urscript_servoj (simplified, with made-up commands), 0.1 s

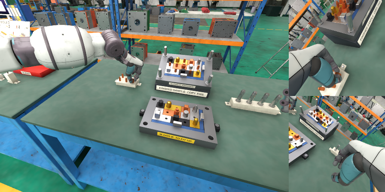R joints 147 78 -95 130 78 -72 45, 624 -301 172, 0 0 -100, 98 18 0, 23, tips 21 37 153, 33 79 155, 9 80 155. L joints 130 54 -97 97 72 -54 16, 867 272 43, 9 17 -98, -87 49 0, 0, tips 21 -44 153, 24 -71 155, 9 -55 86. Torso joints 283. Base. Camera 260 25 425, 76 23 -61, 29 -96 0
right: servoj([2.5704, 1.3559, -1.6579, 2.2761, 1.3600, -1.2594, 0.7937])
right: rq_move(206)
right: set_thumb([0.021, 0.037, 0.153])
right: set_index([0.033, 0.079, 0.155])
right: set_middle([0.009, 0.080, 0.155])
left: servoj([2.2774, 0.9490, -1.6850, 1.6887, 1.2536, -0.9359, 0.2874])
left: rq_move(255)
left: set_thumb([0.021, -0.044, 0.153])
left: set_index([0.024, -0.071, 0.155])
left: set_middle([0.009, -0.055, 0.086])
set_torso([0.283])
set_base([0.000, 0.000, 0.0000])

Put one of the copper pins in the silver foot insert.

right: servoj([2.5714, 1.3563, -1.6571, 2.2765, 1.3609, -1.2601, 0.7935])
right: set_thumb([0.021, 0.036, 0.153])
right: set_middle([0.009, 0.080, 0.154])
left: servoj([2.3110, 0.9490, -1.6877, 1.6889, 1.2811, -0.9557, 0.2771])
left: set_thumb([0.022, -0.050, 0.151])
left: set_index([0.025, -0.064, 0.153])
left: set_middle([0.009, -0.055, 0.083])
